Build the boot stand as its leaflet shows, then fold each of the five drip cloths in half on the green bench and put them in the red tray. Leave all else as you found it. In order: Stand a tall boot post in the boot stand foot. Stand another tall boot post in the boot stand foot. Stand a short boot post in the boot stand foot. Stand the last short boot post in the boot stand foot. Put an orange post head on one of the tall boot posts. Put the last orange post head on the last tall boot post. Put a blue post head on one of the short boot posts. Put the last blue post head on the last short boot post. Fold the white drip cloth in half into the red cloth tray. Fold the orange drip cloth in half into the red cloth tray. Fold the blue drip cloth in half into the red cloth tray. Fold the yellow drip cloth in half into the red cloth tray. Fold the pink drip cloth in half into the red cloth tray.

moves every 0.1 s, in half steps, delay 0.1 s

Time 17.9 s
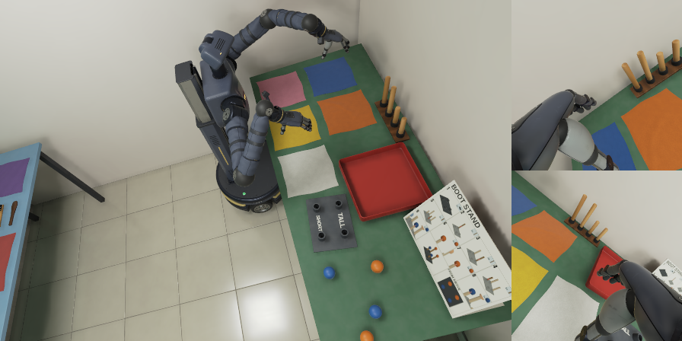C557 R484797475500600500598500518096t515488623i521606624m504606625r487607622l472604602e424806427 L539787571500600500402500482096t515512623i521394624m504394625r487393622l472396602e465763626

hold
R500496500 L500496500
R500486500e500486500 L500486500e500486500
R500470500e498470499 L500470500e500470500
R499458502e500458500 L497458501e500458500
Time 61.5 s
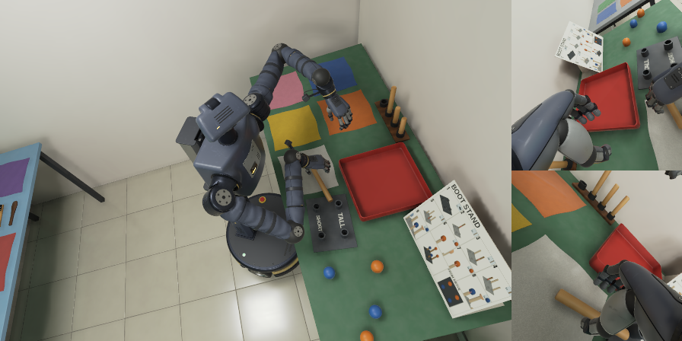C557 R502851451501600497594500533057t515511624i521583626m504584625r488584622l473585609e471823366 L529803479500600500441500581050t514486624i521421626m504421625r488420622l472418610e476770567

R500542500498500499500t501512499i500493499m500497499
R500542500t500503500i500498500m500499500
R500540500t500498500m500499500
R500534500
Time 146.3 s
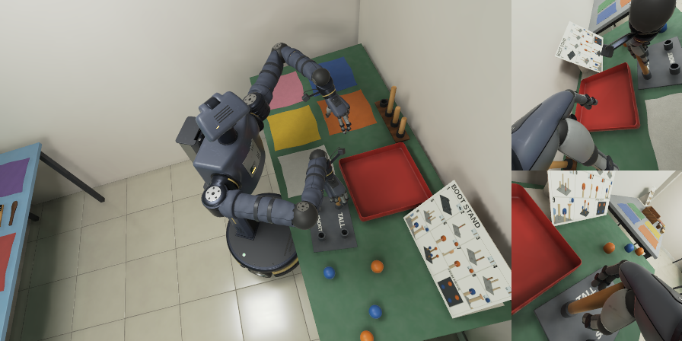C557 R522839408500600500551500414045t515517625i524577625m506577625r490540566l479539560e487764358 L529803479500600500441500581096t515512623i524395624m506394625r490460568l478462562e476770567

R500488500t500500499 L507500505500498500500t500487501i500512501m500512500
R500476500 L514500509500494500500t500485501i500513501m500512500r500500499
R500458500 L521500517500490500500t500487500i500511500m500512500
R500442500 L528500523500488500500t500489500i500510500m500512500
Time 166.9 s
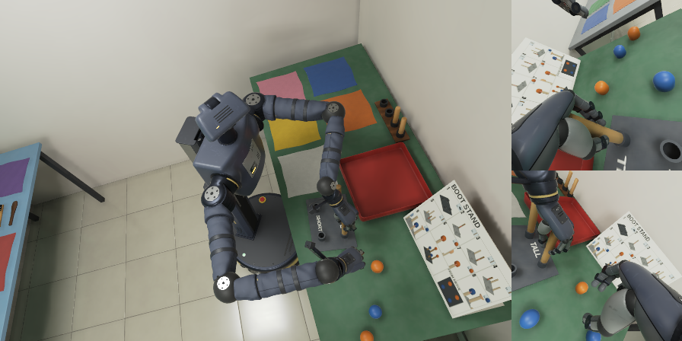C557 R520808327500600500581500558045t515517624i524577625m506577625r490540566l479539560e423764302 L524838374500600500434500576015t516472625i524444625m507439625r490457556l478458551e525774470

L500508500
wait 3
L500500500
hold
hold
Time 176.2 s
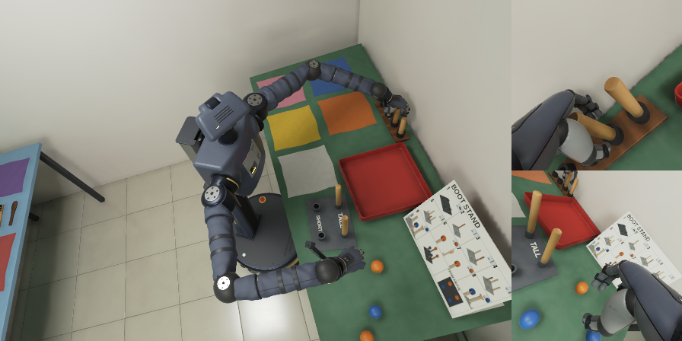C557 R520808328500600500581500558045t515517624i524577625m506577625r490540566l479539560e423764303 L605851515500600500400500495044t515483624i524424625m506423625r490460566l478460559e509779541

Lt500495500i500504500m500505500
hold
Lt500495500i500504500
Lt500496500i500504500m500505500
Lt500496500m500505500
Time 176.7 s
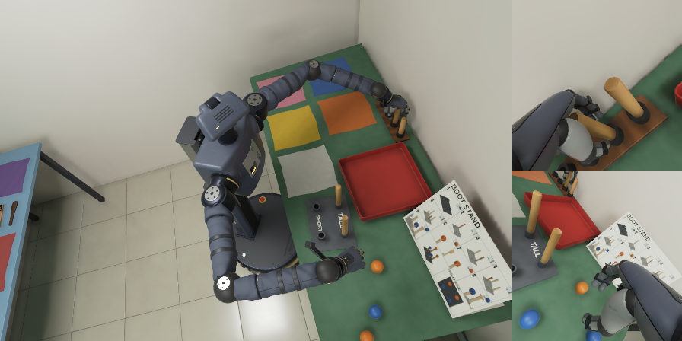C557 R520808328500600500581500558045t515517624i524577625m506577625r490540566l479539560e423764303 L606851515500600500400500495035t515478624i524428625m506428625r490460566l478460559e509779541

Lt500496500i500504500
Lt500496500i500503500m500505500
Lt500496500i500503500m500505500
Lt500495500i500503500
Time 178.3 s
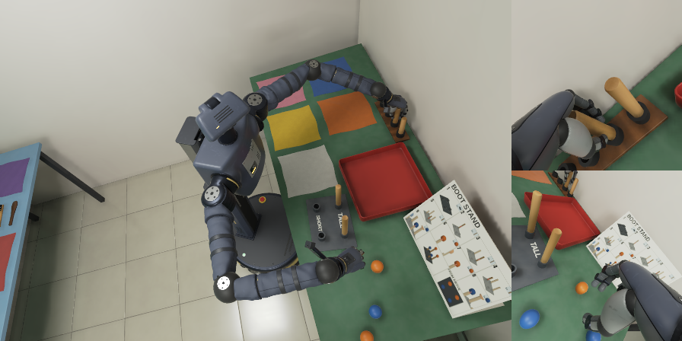C557 R520808328500600500581500558045t515517624i524577625m506577625r490540566l479539560e423764303 L605851515500600500400500495016t515469624i524438626m506438625r490460563l479460557e509779541

Ll500500498
Li498507498r500500497l500500498
L501494498
L501486498r500500497l500499498
L500474500
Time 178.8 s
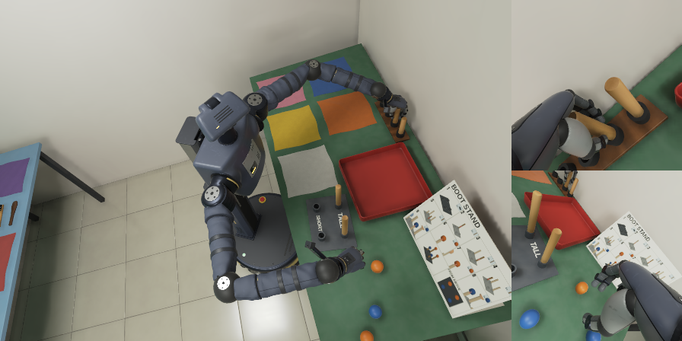C557 R520808328500600500581500558045t515517624i524577625m506577625r490540566l479539560e423764303 L606851515500600500400500495017t515470624i524439625m506438625r491460559l479460554e509779541

L497462501
L498450499i499507498r499499499l500499498
L500438500
L497430497
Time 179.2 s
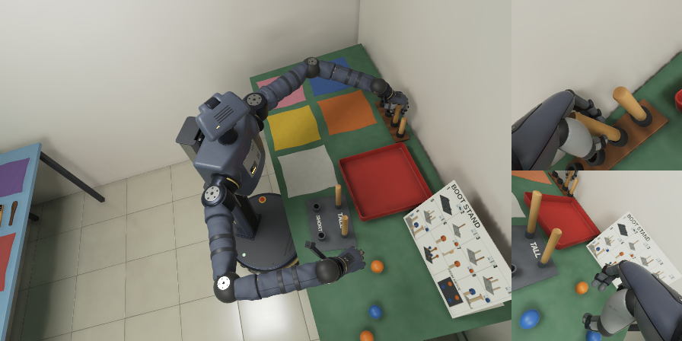C557 R520808328500600500581500558045t515517624i524577625m506577625r490540566l479539560e423764303 L605845515500600500400500495017t515470624i524438626m506438625r491460558l479459553e508776543

L489420489500502500500t502488497r500499499
L472426477500508500500
Re500502500 L452444458500514500500e477474526
L433466445502518501500t501487496r500498499
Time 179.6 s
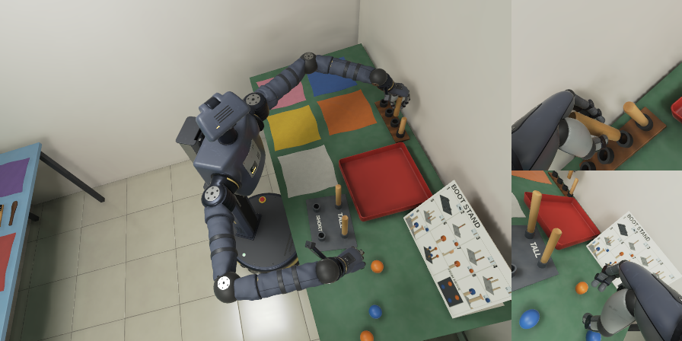C557 R520808328500600500581500558045t515517624i524577625m506577625r490540566l479539560e423764302 L603828512500600500400500498017t515470625i524438626m506438625r490459557l478459551e505772546

L427480438499520502500t501485495i499508497m499507497
L426488436499522502500t501484495i499509497
L426490436499522502500t502483495m499508497
L424490435500520500500m500508497
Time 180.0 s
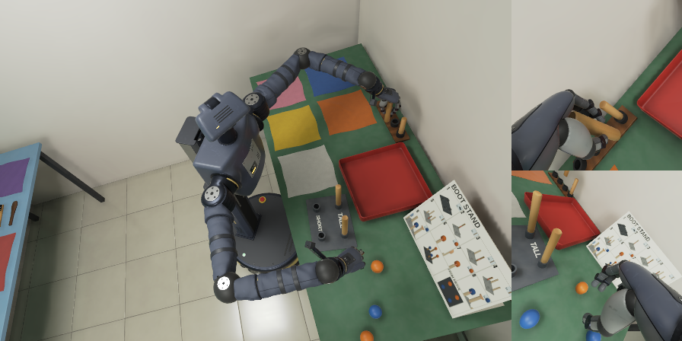C557 R520808328500600500581500558045t515517624i524577625m506577625r490540566l479539560e423764303 L588822500500600500401500512016t515470624i524439625m506439625r490457556l478459551e500769552

L424490435500520500500
L424490435499522502500
L426488436499522502500
L426490436499520502500
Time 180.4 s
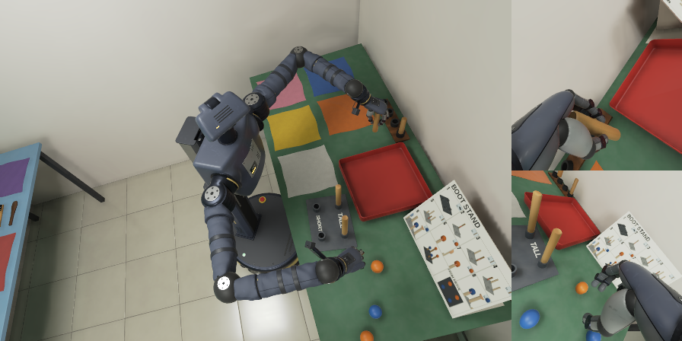C557 R520808328500600500581500558045t515517624i524577625m506577625r490540566l479539560e423764302 L572820486501600501404500527016t515470624i525439625m506439625r490457556l478459551e496769555

L426490436499520502500
L424490435499522502500e507492492
L427488434500522500500e513490488
L426490436500520500500e516490485
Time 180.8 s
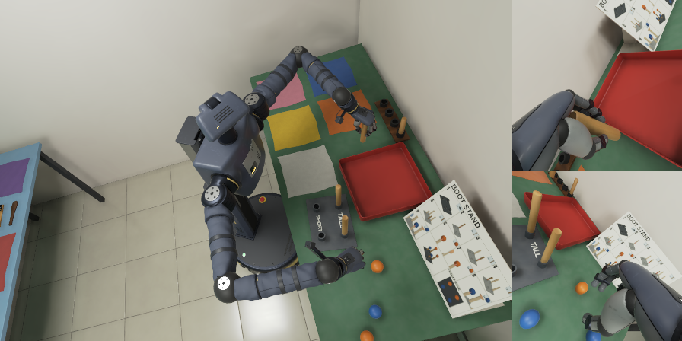C557 R520808328500600500581500558045t515517624i524577625m506577625r490540566l479539560e423764302 L556818472500600500409500542016t515470624i525439625m506439625r490457556l478459551e497768554

L426490436499520502500t501486496m500506497
L426490436499520502500t501484495m500507497
L425488433499522502500i498510497
L427490434500522500500t501486496i498508497m500506497
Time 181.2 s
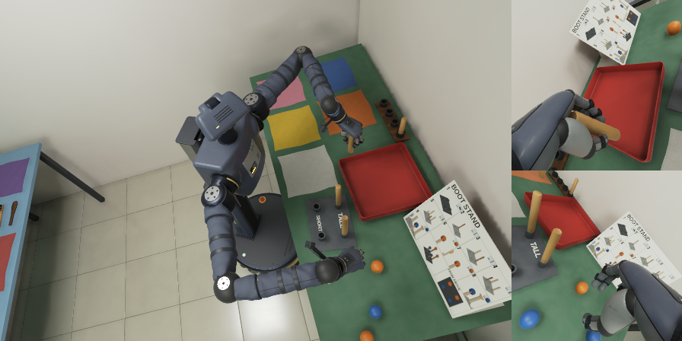C557 R520808328500600500581500558045t515517624i524577625m506577625r490540566l479539560e423764302 L540816458500600500416500555016t515470624i525439625m506439625r490457556l478459551e501767550

L427492434500520500500t501488497i498507498m500505498
L429494433499520502500e541484447
L431496429499518502500
L433496428500518500500t501488497
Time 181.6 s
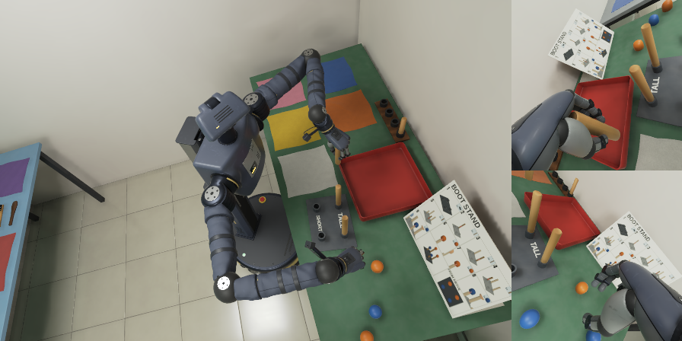C557 R520808328500600500581500558045t515517624i524577625m506577625r490540566l479539560e423764302 L526814445501600500424500566016t515470624i524439625m506439624r490457556l478459551e509764541

L435498424500518500500
L437502423499518502500
L440504422499516502500
L444510421500516500500e536494400
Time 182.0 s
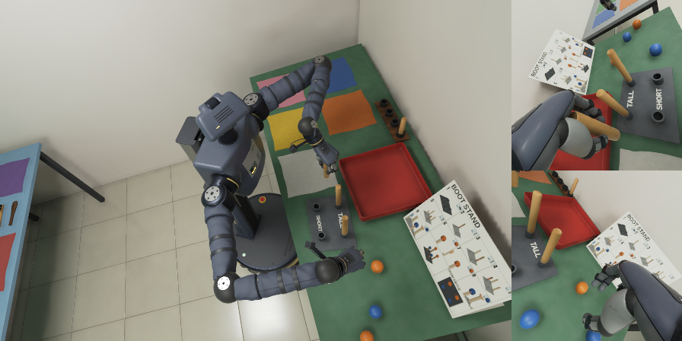C557 R520808328500600500581500558045t515517624i524577625m506577625r490540566l479539560e423764303 L510814427500600501435500576016t515470624i524439626m506439625r490457556l478459551e520762523

L445522424498514499500e527504395
L452540435498512499500e519520409
L466562455500510500500
L481574476t501487496i498508497m500506497
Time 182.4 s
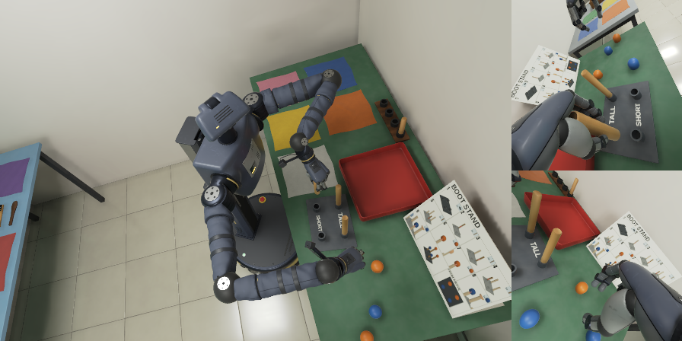C557 R520808327500600500581500558045t515517624i524577625m506577625r490540566l479539560e423764302 L500817413500600500443500582016t515470624i524439626m506439625r490457556l478459551e526763502

L493572491t501485496i498509497m500507497
L498564499t501483495
L499552502t501486496i498508498m500506498
L500540500t501488497i499507498m500505498
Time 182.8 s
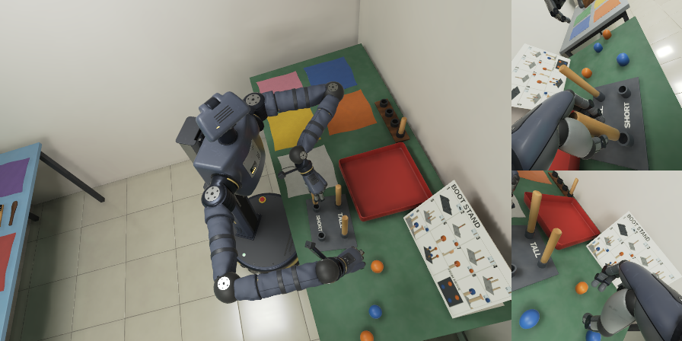C557 R520808327500600500581500558045t515517624i524577625m506577625r490540566l479539560e423764302 L497832408500600501445499584016t515470624i524439625m506439624r490457556l478459551e527774496

L500530500
L499520502
hold
hold
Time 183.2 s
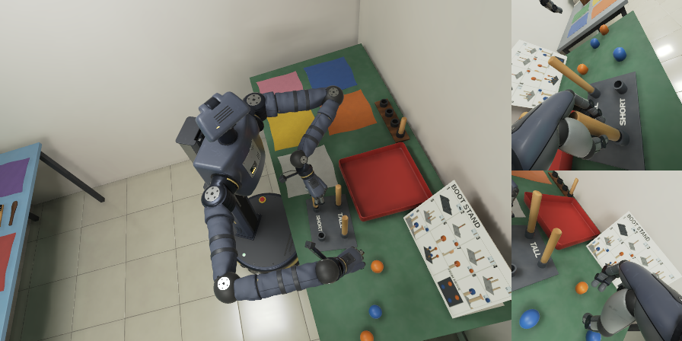C557 R520808327500600500581500558045t515517624i524577625m506577625r490540566l479539560e423764302 L497841408500600501445500584016t515470624i524439626m506439624r490457556l478459551e527778496

L500500500
hold
hold
L502504501
L502506501
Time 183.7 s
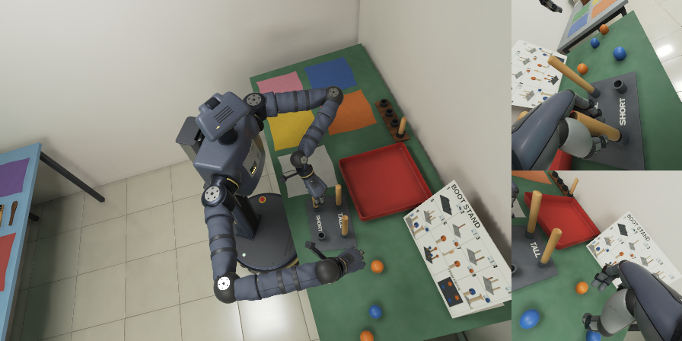C557 R520808327500600500581500558045t515517624i524577625m506577625r490540566l479539560e423764302 L497841408500600501445500584016t515470625i524439626m507439624r490457556l478459551e527779496

L504506501
L502506501
L502506501
L500508500
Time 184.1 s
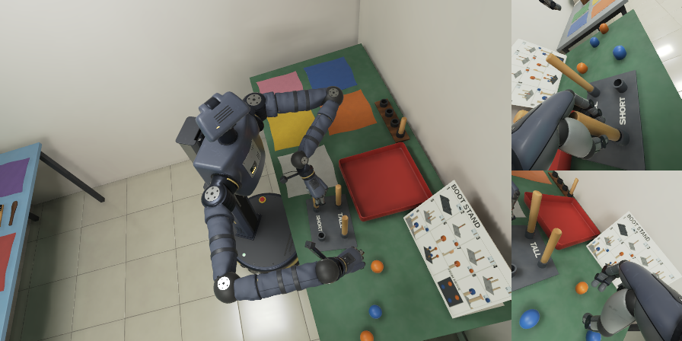C557 R520808328500600500581500558045t515517624i524577625m506577625r490540566l479539560e423764302 L497842408500600501445500584016t515470625i524439626m507439624r490457556l478459551e527780496

L500508500
L500508500
L500510500
L500512500
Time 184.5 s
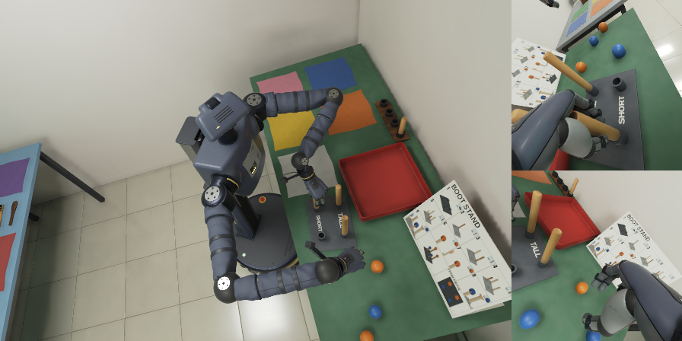C557 R520808327500600500581500558045t515517624i524577625m506577625r490540566l479539560e423764302 L497844408500600501445500584016t515470625i524439626m507439624r490457556l478459551e526781496

L499512502
L497510501
L500510500
L500512500
